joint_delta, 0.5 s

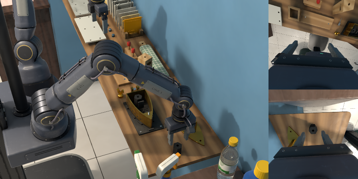R joints 6 39 -25 80 -3 56 66, 509 -413 900, 0 0 -100, -100 -1 0, 58. L joints -21 9 -6 97 -19 80 25, 401 199 1103, 0 0 -100, 11 -99 0, 110. Torso joints 508. Base. Camera -12 -1250 2018, 28 70 -66, 93 -38 -1

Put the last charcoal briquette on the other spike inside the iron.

R502511499502502485505500 L500500500500500500500500 B500500500
